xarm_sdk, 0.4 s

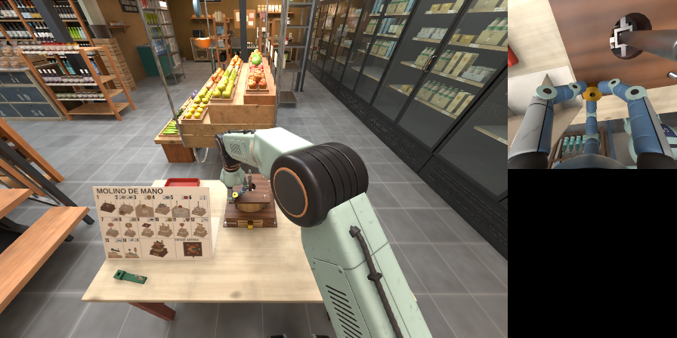R 514 288 176, 0 0 -100, -67 -74 0, 21, tips 0 -18 144, 15 9 145, -18 9 146. Base. Head 0 41. Camera 60 210 717, 75 0 -66, 0 -100 0
arm.set_servo_cartesian([514.3, 288.2, 175.8, -179.8, 0.2, -41.9])
arm.set_gripper_position(126)
arm.move_thumb(0.0, -17.6, 144.4)
arm.move_index(15.1, 9.3, 144.7)
arm.move_middle(-18.3, 8.6, 145.6)
base.move(0.0, 0.0, 0.0)
head.move(-0.1, 41.4)

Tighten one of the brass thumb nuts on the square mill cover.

arm.set_servo_cartesian([513.3, 288.5, 177.7, -179.8, 0.2, -47.4])
arm.set_gripper_position(15)
arm.move_thumb(0.0, -16.6, 144.4)
arm.move_index(14.2, 9.3, 144.7)
arm.move_middle(-17.2, 8.8, 145.6)
base.move(0.0, 0.2, 0.0)
